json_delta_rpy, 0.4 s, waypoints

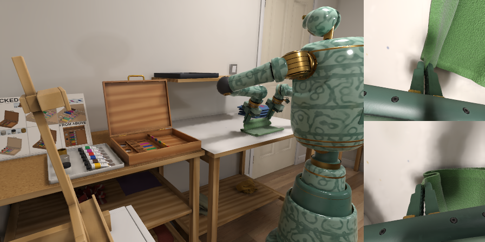R 456 -142 73, 41 0 -91, -91 0 -41, 5. L 446 91 71, 40 1 -92, -92 0 -40, 5. Base. Camera -506 1142 397, 83 -51 -23, -52 -85 0

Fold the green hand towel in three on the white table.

{"right": {"position": {"x": -20.3, "y": 0.5, "z": -14.9}, "rotation": {"roll": 0.1, "pitch": -2.9, "yaw": 0.0}, "grip": 0.05}, "left": {"position": {"x": -20.1, "y": 0.8, "z": -14.3}, "rotation": {"roll": -0.3, "pitch": -3.0, "yaw": 0.0}}, "base": {"forward": -0.2, "left": 0.0, "turn_left": 0.0}}
